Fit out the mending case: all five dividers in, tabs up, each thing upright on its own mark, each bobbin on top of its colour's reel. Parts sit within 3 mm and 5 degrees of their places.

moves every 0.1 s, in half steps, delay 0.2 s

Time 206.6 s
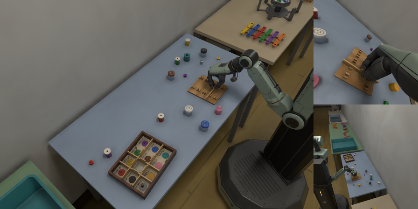C550 R571742484500600500421500561001t519544649i531565650m509565650r487548579e653730421

R500498500t502518493r500500496
R498480497i499491497m499491496r500500497
R492460490500496500500r500500497
R475448475500486500500i498491497r500501497
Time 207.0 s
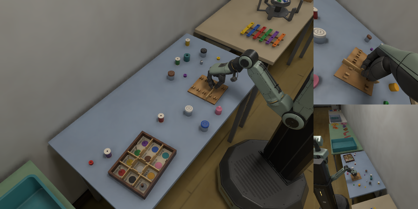C550 R571741484500600500421500561000t519547648i530565649m508565649r487548574e652730422

R457444455500478500500
R443462438500470500500r500501497
R435480428498464501500
R431490424498462501500r500501497
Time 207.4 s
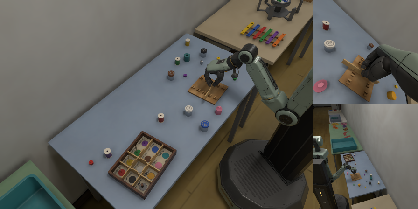C550 R561730473500600501411499545000t519547648i530564650m508564650r487549570e644730427

R431492424499462503500
R431492424499462503500
R431492424498464501500r500502499
R431492424498462501500
